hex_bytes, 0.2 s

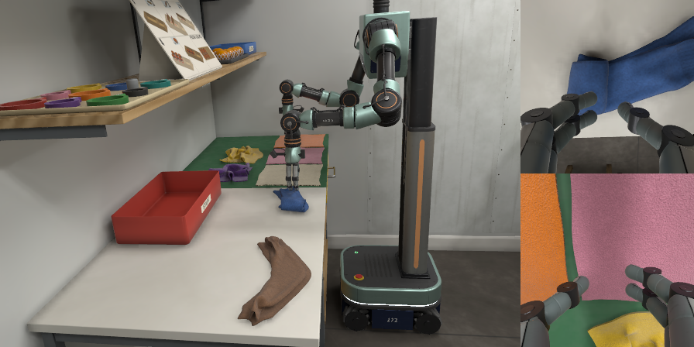R 112 523 2155, 0 100 0, -15 0 -99, 40, tips 0 -29 146, 12 28 147, -12 28 147. L 85 547 1445, -1 100 -1, 26 1 97, 22, tips 0 20 146, 12 -19 146, -12 -19 146. Base. Camera 630, -2 32 95, 100 7 0

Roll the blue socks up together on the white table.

800800800800800800AFD80080080080080080080080080080B72E7D86F6804759D28800800800800800800800800800800800800
